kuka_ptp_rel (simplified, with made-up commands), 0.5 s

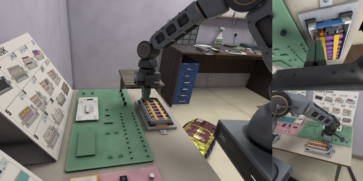R joints 35 33 101 11 54 39, 440 -231 864, -3 20 -98, -99 -16 -1, 0. Torso joints 450. Base. Camera 555 385 1192, -10 -89 -44, -99 7 9

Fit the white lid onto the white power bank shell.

PTP_REL {A1 -8.69, A2 7.14, A3 -15.65, A4 -3.34, A5 4.29, A6 11.47}
GRIP(24.0)
